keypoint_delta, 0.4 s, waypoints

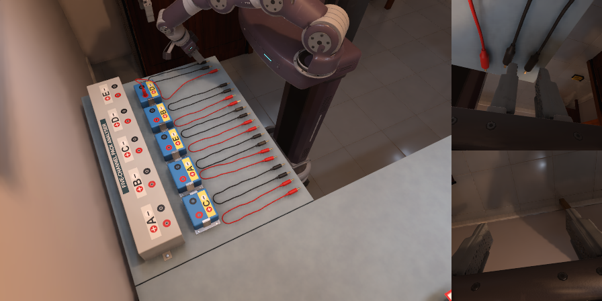R -332 744 1182, 0 100 0, 44 0 -90, 94. L -110 820 988, 41 88 24, -53 1 85, 25. Base. Camera 870, 0 84 54, 100 0 0

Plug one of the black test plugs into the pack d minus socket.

R499501500 L493535522541485489523485490 B500500500
